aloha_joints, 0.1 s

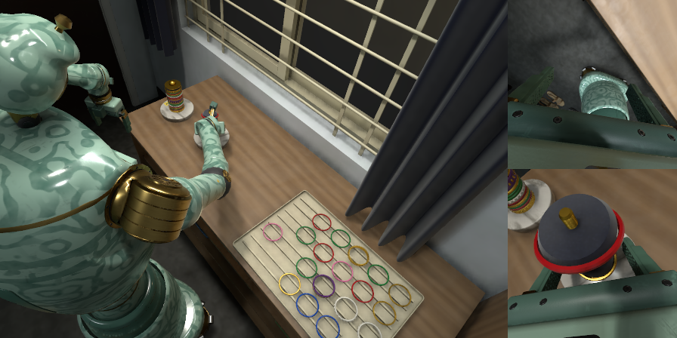R joints 50 0 -51 50 33 -41 -156, 659 17 70, 64 36 -68, 50 -87 0, 85. L joints 80 60 -91 115 103 -94 95, 423 280 165, 1 0 -100, 17 -98 0, 110. Torso joints 319. Base. Camera -132 -501 980, 58 23 -78, 42 -90 5
[1.397, 1.046, -1.591, 2.001, 1.790, -1.642, 1.651, 1.00, 0.880, -0.004, -0.890, 0.881, 0.575, -0.722, -2.728, 0.78, 0.319, 0.000, 0.000, 0.000]

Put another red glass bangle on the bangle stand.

[1.397, 1.046, -1.591, 2.001, 1.790, -1.642, 1.651, 1.00, 0.866, 0.015, -0.883, 0.941, 0.574, -0.764, -2.704, 0.78, 0.319, 0.000, 0.000, 0.000]
